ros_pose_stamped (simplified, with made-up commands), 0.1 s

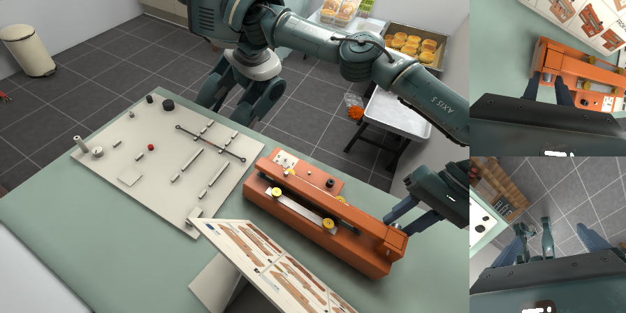R 357 -214 268, 0 0 -100, 0 -100 0, 110. L 125 825 92, 52 -5 -86, 34 -90 26, 30. Base. Camera 519 800 561, -36 -50 -79, -83 55 2
right_pose: {position: {x: 0.3572, y: -0.2141, z: 0.2678}, orientation: {x: -1.000, y: 0.000, z: 0.000, w: 0.000}}
right_gripper: {position: 0.1100}
left_pose: {position: {x: 0.1255, y: 0.8246, z: 0.0920}, orientation: {x: 0.942, y: 0.203, z: 0.257, w: 0.081}}
left_gripper: {position: 0.0302}
base: {forward: 0.0000, left: 0.0000, turn_left: 0.000}

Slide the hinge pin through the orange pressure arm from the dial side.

left_pose: {position: {x: 0.1205, y: 0.8252, z: 0.0990}, orientation: {x: 0.941, y: 0.203, z: 0.257, w: 0.081}}
base: {forward: -0.0002, left: 0.0001, turn_left: 0.000}
